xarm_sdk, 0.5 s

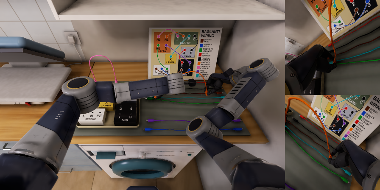R 569 -338 973, -9 23 -97, 98 20 -4, 1, tips 15 36 124, 16 58 127, 7 45 63, -10 43 56, -22 42 51. L 562 -79 954, 7 9 -99, -97 -23 -9, 0, tips 15 -37 124, 16 -59 126, 6 -45 63, -10 -43 56, -22 -42 51. Base. Head 0 48. Camera 114 -1 1455, 67 0 -75, 0 -100 0
right.set_servo_cartesian([568.6, -338.2, 973.2, -177.5, -14.2, 100.7])
right.set_gripper_position(7)
right.move_thumb(15.3, 35.6, 124.5)
right.move_index(15.8, 57.6, 126.7)
right.move_middle(6.8, 45.1, 62.7)
right.move_ring(-9.9, 42.5, 56.0)
right.move_little(-21.8, 42.2, 50.7)
left.set_servo_cartesian([562.0, -79.2, 953.7, -175.1, 4.2, -76.2])
left.set_gripper_position(2)
left.move_thumb(14.5, -36.7, 124.2)
left.move_index(16.2, -58.8, 126.1)
left.move_middle(6.5, -45.0, 63.0)
left.move_ring(-10.0, -43.3, 55.6)
left.move_little(-21.7, -41.5, 51.0)
base.move(0.0, 0.0, 0.0)
head.move(0.0, 48.1)

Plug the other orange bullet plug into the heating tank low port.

right.set_servo_cartesian([614.5, -298.2, 996.2, -177.9, -25.2, 106.7])
right.set_gripper_position(0)
right.move_thumb(17.2, 50.5, 119.5)
right.move_index(17.7, 43.6, 121.7)
right.move_middle(6.8, 44.3, 63.4)
right.move_ring(-10.0, 42.7, 56.0)
right.move_little(-21.4, 42.2, 50.5)
left.set_servo_cartesian([552.0, -74.8, 978.0, -176.1, -12.6, -72.4])
left.set_gripper_position(0)
left.move_thumb(15.8, -49.0, 120.2)
left.move_index(18.2, -44.9, 121.1)
left.move_middle(6.4, -44.5, 63.0)
left.move_ring(-10.3, -42.8, 55.7)
left.move_little(-21.1, -40.7, 51.3)
base.move(-0.1, 0.0, 0.0)
